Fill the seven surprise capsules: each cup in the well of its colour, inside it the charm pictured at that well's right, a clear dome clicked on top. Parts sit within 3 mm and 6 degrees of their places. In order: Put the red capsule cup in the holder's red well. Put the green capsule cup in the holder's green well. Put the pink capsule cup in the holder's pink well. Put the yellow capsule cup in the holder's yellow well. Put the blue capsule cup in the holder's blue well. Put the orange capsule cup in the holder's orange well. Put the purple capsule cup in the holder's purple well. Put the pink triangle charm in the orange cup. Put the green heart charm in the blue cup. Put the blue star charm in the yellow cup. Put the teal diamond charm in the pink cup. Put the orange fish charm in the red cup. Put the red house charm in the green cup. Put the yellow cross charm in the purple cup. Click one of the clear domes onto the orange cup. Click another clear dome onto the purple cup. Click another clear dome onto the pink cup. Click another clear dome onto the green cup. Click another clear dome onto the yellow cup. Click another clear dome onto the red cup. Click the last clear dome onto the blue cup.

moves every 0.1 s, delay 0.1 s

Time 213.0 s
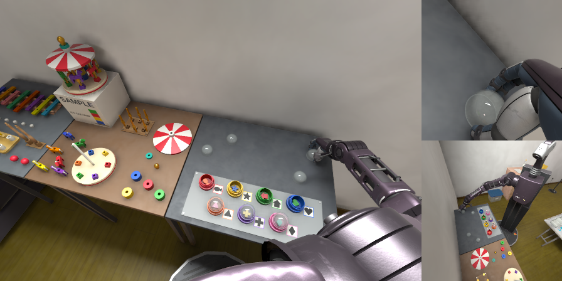C554 R599665352499600501508499600039t513514604i520566605m506566605r492534553l482533548e595596267 E480554

Ri498480495m499481494r500500498l501500498
Rr500500498
Rr500500498l500500498
hold
Ri498481496m500483495r500500498l500500498
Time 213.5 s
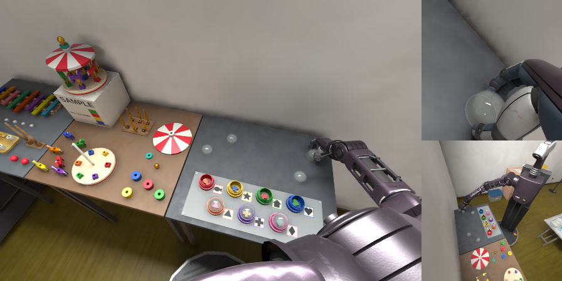C554 R599665352499600501508499600037t513515604i520565605m505564605r492534550l482533545e595596267 E480554

R498493499500498499500
R497481499500495499500
R495471496500490500500t502534488m500483494r500501499l500501499
R491468493500484500500
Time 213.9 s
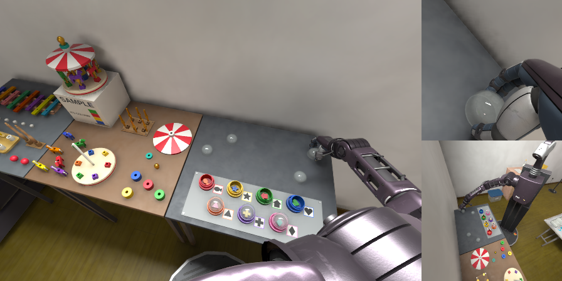C554 R599661352500600501504499600037t513515604i520565605m505564605r492533549l482533544e596594267 E480554

R484473488499480500500
R477482484499478500500
R473489480500478500500r500501499l500501499
R471495479500478500500
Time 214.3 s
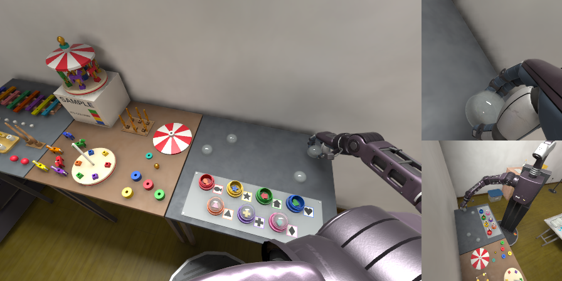C554 R592652347500600500477500597037t512515604i520564605m505564605r492534548l482534543e603583264 E480554

R471498478500479501500
R470499478500478501500
R470500478500478500500
R470500478499478500500
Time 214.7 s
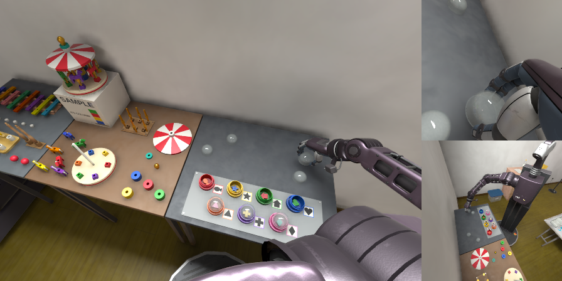C554 R582651339500600501450499587037t512515604i520564605m505564605r492535547l482535542e606580260 E480554

R470500478499478500500
R471499479500479500500
R471499479500479500500
R471500478499479500500
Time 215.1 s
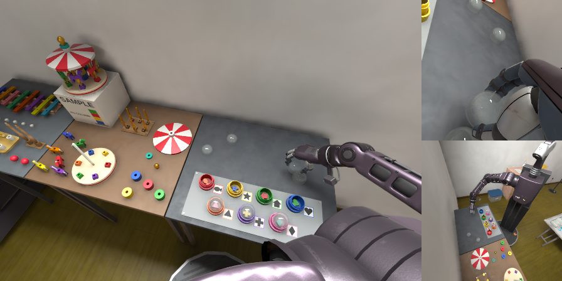C554 R570651330500600501427500568037t512515604i520564605m505564605r492535547l482535542e606579259 E480554

R471500478499479500500
R471500479500478500500
R471500479500478501500
R471500479500478501500
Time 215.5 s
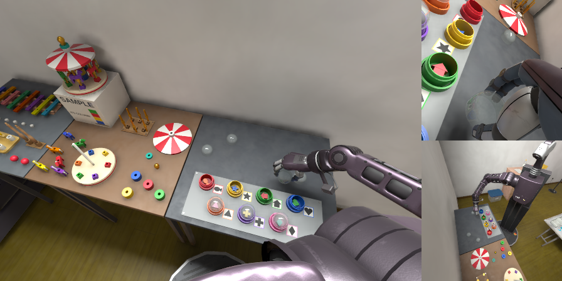C554 R560651322500600500410500544037t512515604i520564605m505564605r492535547l482535542e606579259 E480554

R471500479500479500500t505534488r499501500
R471500478499479500500
R474504481499481500500
R481511486500487500500
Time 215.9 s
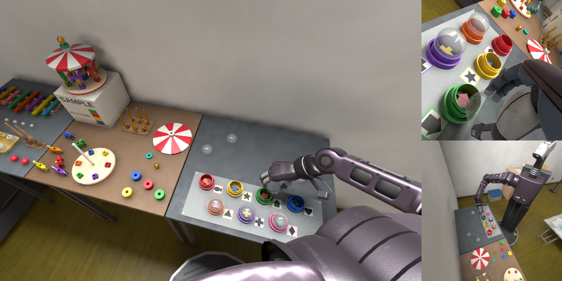C554 R549651313500600500401500517037t513515604i520565605m505564605r491536547l482535542e605580262 E480554

R487513492500493500500
R494508496500497500500
hold
hold
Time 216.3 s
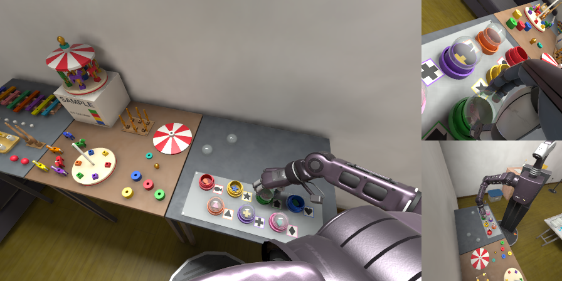C554 R545655310500600500400500507039t514513604i520565605m505564605r491536547l482535542e603584263 E480554

hold
R499501501t502536487
R498502501
hold
R499501500
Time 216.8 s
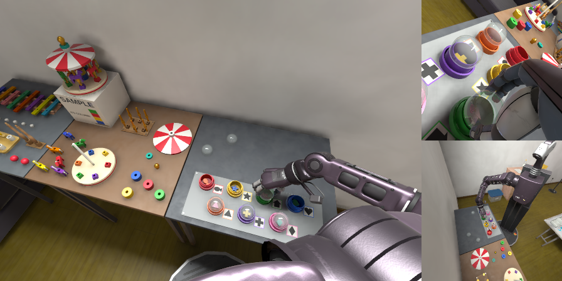C554 R545656311500600500400500507040t513513604i520565605m505564605r491536547l482535542e603584263 E480554

R499501500
R499501500
R499501500
R499501500
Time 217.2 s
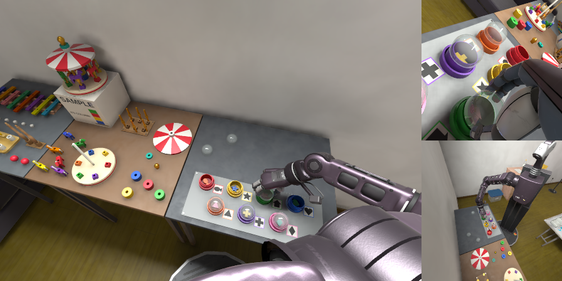C554 R545656311500600500400500507040t512513604i520565605m505565605r491536547l482535542e603585263 E480554

R499501500
R499501500
R499501500
R499502500
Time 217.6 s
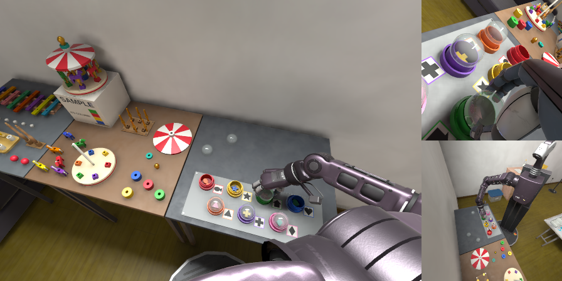C554 R545657311500600500400500507040t512513604i520565605m505565605r491536547l482535542e603585263 E480554

hold
hold
hold
R499504500
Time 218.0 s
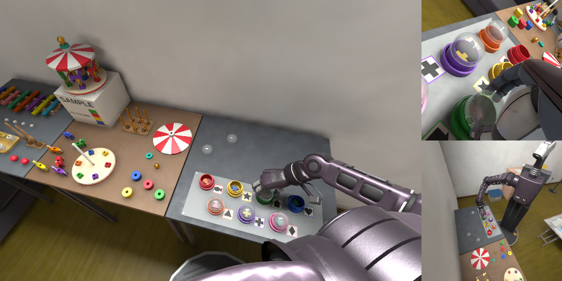C554 R545657311500600500400500507040t512513604i520565605m505565605r491536547l482535542e603585263 E480554

R500508500
R500511499
R500514499
R500514499
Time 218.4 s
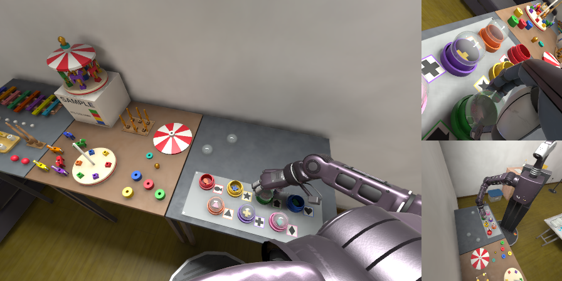C554 R545658311500600501400500508040t512512604i520564605m505564604r491536547l482535542e602586264 E480554

hold
R501512500
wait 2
R501505500
R501500500499503499500
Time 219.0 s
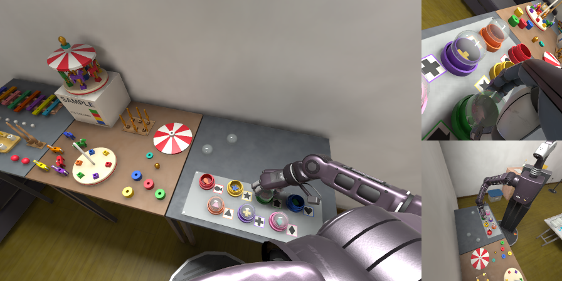C554 R545659312500600501400500507040t512511604i520564605m505563604r491536547l482535542e602587264 E480554

R501500500499518500500
R500501500500536500500
R499501499500546500500e496515457
R499501499500549500500
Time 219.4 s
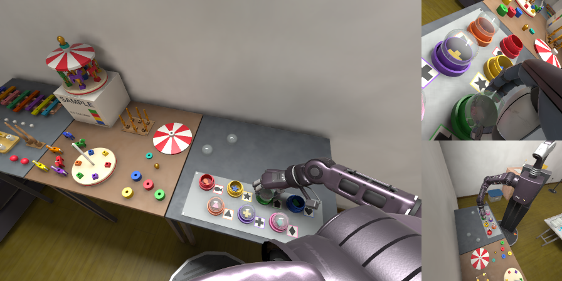C554 R545658311500600500404500529040t511512604i520564605m505564605r491536547l482535542e603585259 E480554

R500501500500550500500
R500501500501551499500e444554434
R500502500500551499500
R500502500500551499500
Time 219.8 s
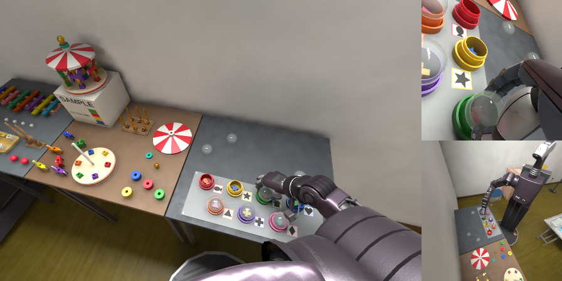C554 R545657311499600500442500581040t511512604i520564605m505564605r491536547l482535542e592601236 E480554

R500502500500551499500t506537488
R500502499500548499500e431529481
R500501499500532500500e462514494
R500501500500515500500
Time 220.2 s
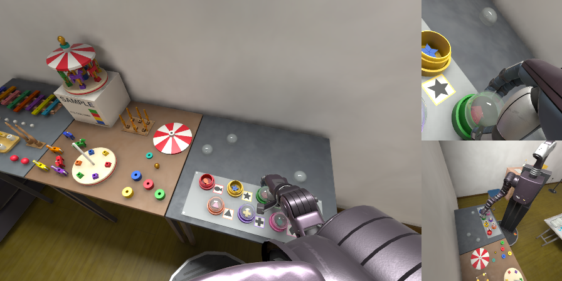C554 R545657311500600500503500600040t512512604i520565605m505564605r491536547l482535542e563616223 E480554

hold
hold
Rt503529493i498486497m499487496e504499501
R499500500t501510499i499495499m500495499e508498502
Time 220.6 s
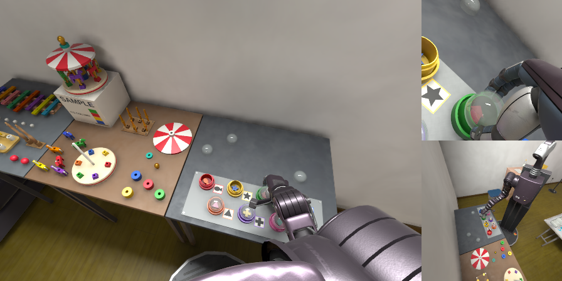C554 R545657311499600500516500599040t512512604i520565605m505564605r491536547l482535542e560618223 E480554

Rt500499500i500501500m500501500e507498502
Rt500497500i500503500m501503500
Rt500496500i500505500m500505500
Rt500490500i500511500m500512500r500500501l500499503
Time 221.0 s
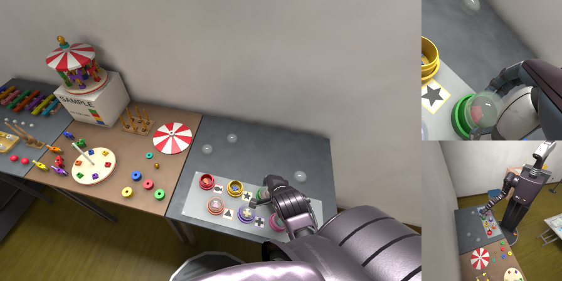C554 R545657311500600500516500599044t512509604i520567605m505566605r491536547l482535542e562617223 E480554

Rt500493500i500508500m500509500r500498505l500499502
Rt500497500i500504500m500504500r500499504l501498505
Rr501498504l500499502
R499493500t500497500i500503500m500503500r501499503l501498503e507498503
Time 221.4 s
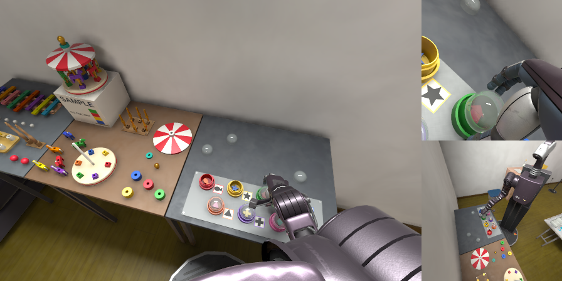C554 R545657311500600500516500599061t512502604i520576605m505576605r491534551l482534545e562617223 E480554

R498481501r500499503l501499502e511497506
R496473508500497500500e518498518
R491472521500493500500l500500501e520502534
R485479535500489499500r500501501l500500501e516506549
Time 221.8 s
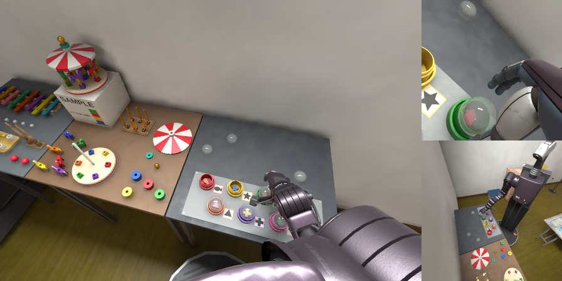C554 R545652312500600500515500599066t512500604i520579605m505579605r492533554l482532548e565616226 E480554

R481488545500487499500
R479496550500486500500r500500501
R479499552500486500500l500501501
R479499553500485500500
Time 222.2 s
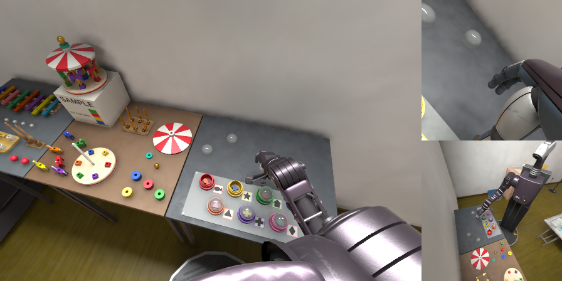C554 R539646327501600500499500600067t512499604i520579605m505579605r492534555l482532549e569619246 E480554

R479499552500485500500
R478500552500486501500
R478500551500486501500
R479503550500486500500
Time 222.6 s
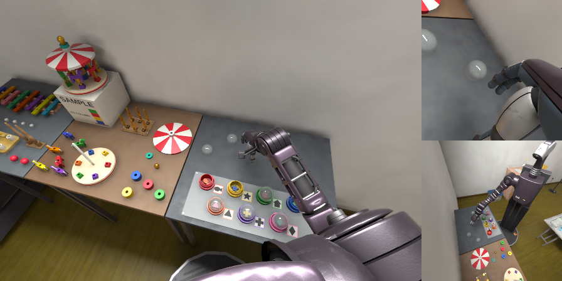C554 R531646347501600499480501598067t512499604i520579605m505579605r492534556l482533550e567618268 E480554

R480507548501486500500
R482514542501488500500
R486519532501490501500
R490517519501493501500
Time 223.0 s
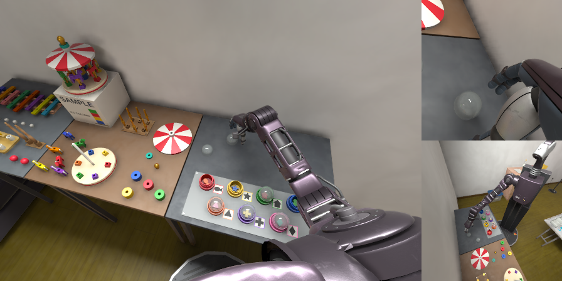C554 R523649366501600499462501593067t512499604i520579605m505579605r492534556l482533550e561613285 E480554

R495510508
hold
hold
hold
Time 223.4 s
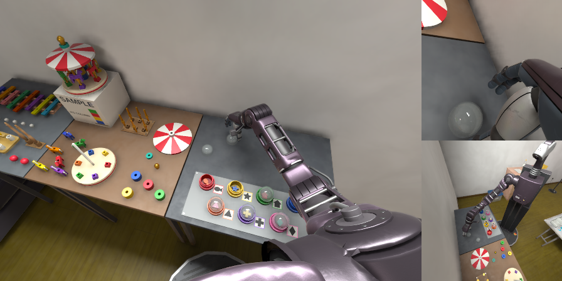C554 R521653371500600500457500590067t512499604i520579605m505579605r492534556l482533550e558612289 E480554

hold
R499515499t500506500i500495500m500495500
R499529499
R499533498t500506500i500495500m500495500
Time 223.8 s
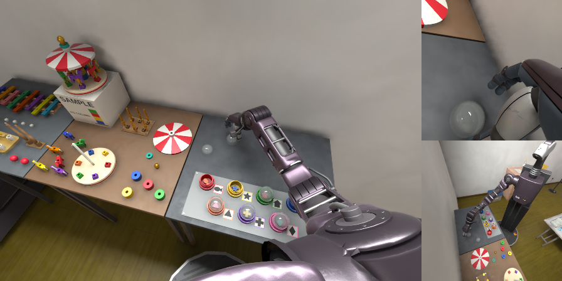C554 R521656371500600500457500590062t512502604i520576605m505577605r492534556l482533550e558612289 E480554

R499525499t500506500i500495500m500495500
R500514499t500505500i500495500m500495500
Rt500505500i500495500m500495500
R499501499t500505500i500495500m500495500
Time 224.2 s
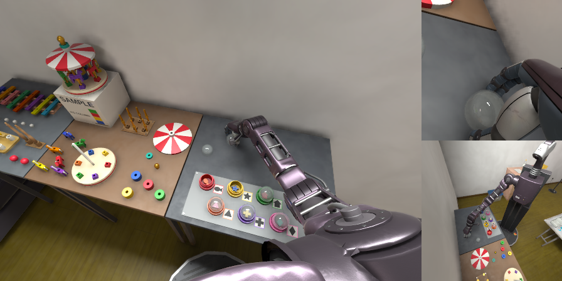C554 R521665371500600500457500590049t512509604i520570605m505570605r492534556l482533550e555614288 E480554

R499500499t500505500i500495500m500495500
Rt500499500i500499500m500495500
Ri500501500m500498500
Rt501514499i499494500m500495499r500500499l500500499
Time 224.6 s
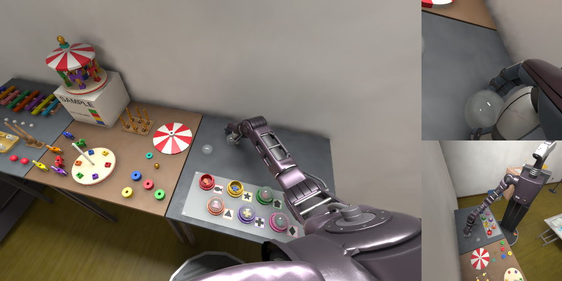C554 R521665371500600500457500590044t512509604i520567605m505565605r492534556l482533550e555614288 E480554

Rt502529494i499487498m500490497r500500497l500500498
Rt503537489i499482496m500484495
Ri499482496l501500498
Rt504535488i498479495m499481494r500500498l501501498
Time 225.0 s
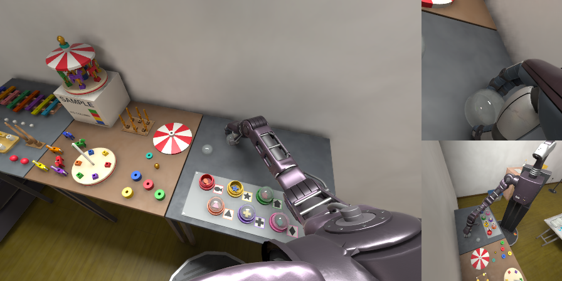C554 R521665371500600500457500590038t512514604i520566605m506565605r492533553l482533548e555614288 E480554

Rr500500498
Rr500500498l500500498
hold
Ri498481495m500483494r500500498l500500498
hold
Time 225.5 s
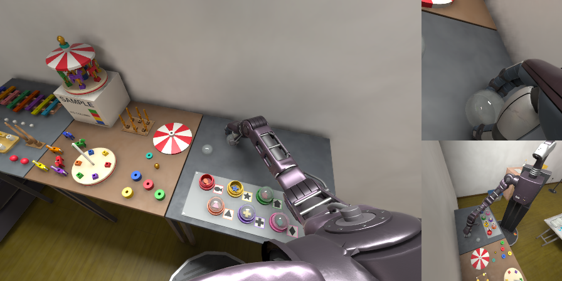C554 R521665371500600500457500590037t511514604i520564605m505563605r492533551l482534546e555614288 E480554

hold
R500499499t505535487r500501498l500501498
hold
hold
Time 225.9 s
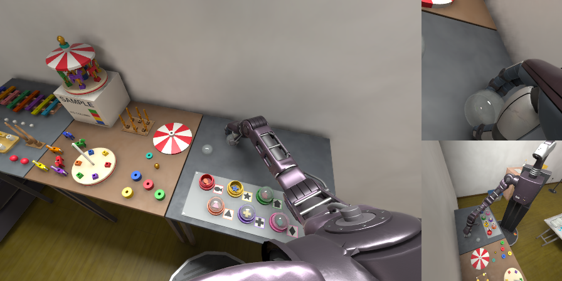C554 R521665371500600500457500590037t511514604i520564605m506564605r492534549l482534544e555614288 E480554

hold
R499486498t506535488r500501499
R499473494
R499465483500499500500
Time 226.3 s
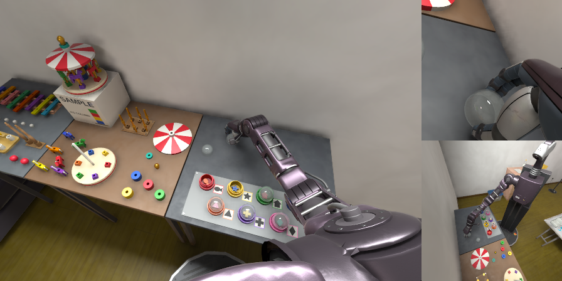C554 R521662371500600500457500590037t512514604i520564605m506563605r492535547l482535543e556614288 E480554

R500467470500498500500
R499476456500497500500
R499488446
R498496440499497500500
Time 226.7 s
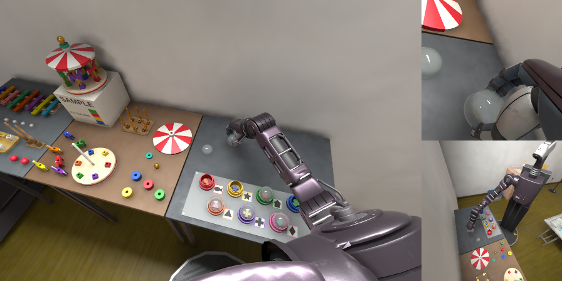C554 R521651358500600501454499589037t513514604i520564605m506563605r492535547l482535543e563615281 E480554

R499499441499497500500
R499500440499497500500e516504453
R498501441499498500500
R498501444499498500500
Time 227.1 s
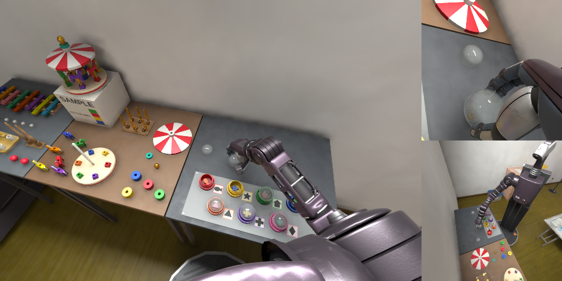C554 R521651335500600500452500588037t513514604i520564605m506563605r492535547l482535543e571617264 E480554

R498503450500498500500
R499509464500498500500
R499514479
R499511492
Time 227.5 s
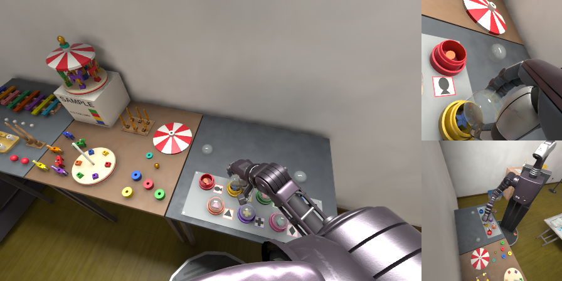C554 R521653319500600500449499586037t514514604i520565605m506563605r492535547l482535543e574616248 E480554

R499505498
Rt502536487i498481496m499484495r499501500
hold
hold
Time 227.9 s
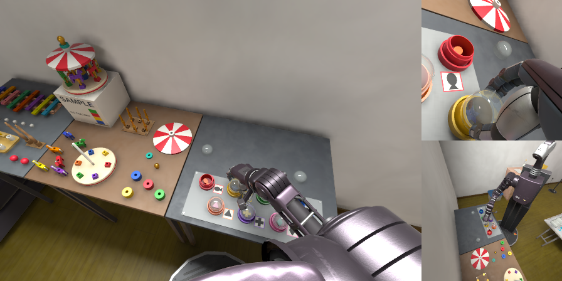C554 R521655317500600500449500586039t514513605i521565605m506564605r492536547l482535543e575616245 E480554

hold
hold
R499500501
hold
hold
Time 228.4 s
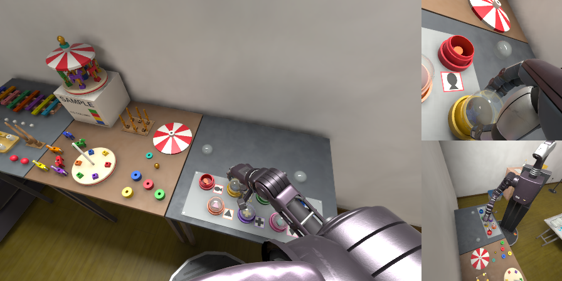C554 R521655317500600500449500586039t512513605i521566605m506564605r491536547l482535543e575616245 E480554

hold
R499502500
R499503501
R499503500
R499502500
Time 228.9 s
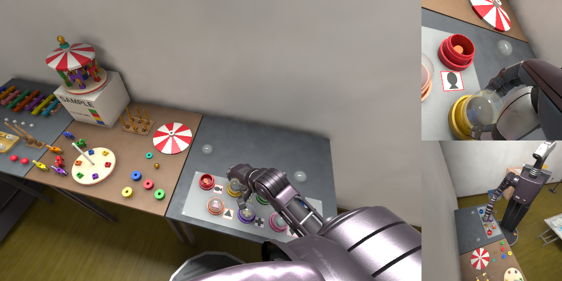C554 R521656317500600500449500586039t512513605i521566605m506564605r491536547l482535543e574616246 E480554

R500502500
hold
R499501500
R499501500
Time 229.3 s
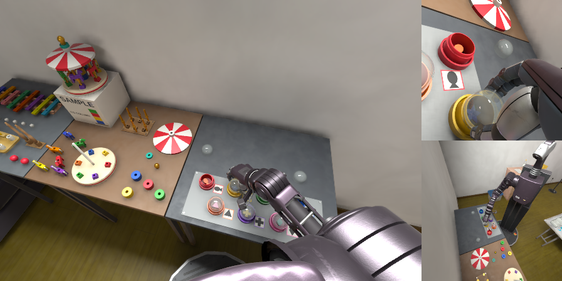C554 R521656317500600500449500586039t512513605i521566605m506564605r491536547l482535543e574616245 E480554

R499501500
R499501500
R499502500
hold
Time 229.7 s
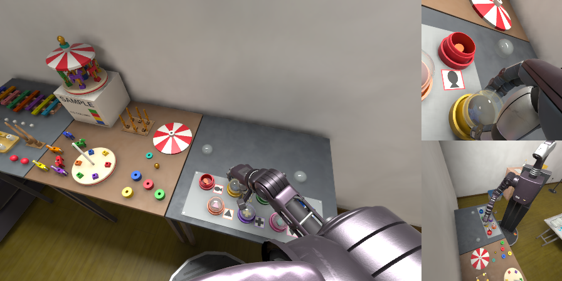C554 R521657317500600500449500586039t512513605i521566605m506564605r491536547l482535543e574616245 E480554

R499501500
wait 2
R499504499
R499508499t505536487i497480495m499482494
R500512499
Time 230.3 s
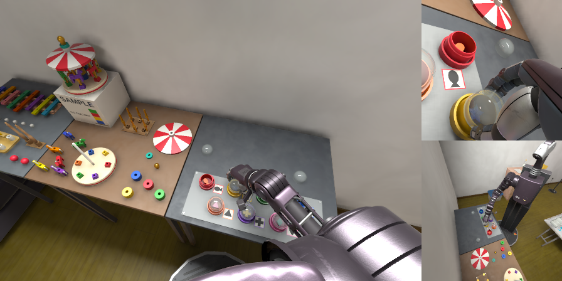C554 R521657318500600500449500586039t512513604i521566605m506564605r491536547l482535543e574616245 E480554

R500515499
R500515498t504537488
hold
R501513498498500499500
hold
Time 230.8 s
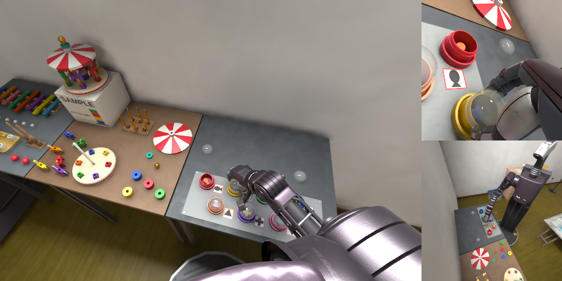C554 R521658318499600501449499586039t512512604i520565605m505564605r491536547l482535543e574617246 E480554

hold
R500506499
R500501499498499499500
R500501500499494499500
R500501499499489500500
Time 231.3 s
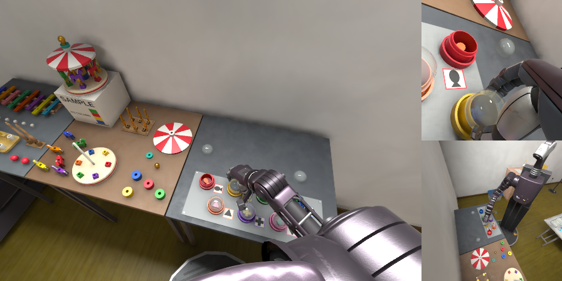C554 R521658318500600500449500586039t512512604i520565605m505564605r491536547l482535543e574616246 E480554

R500502499500490500500
R500502500
hold
hold
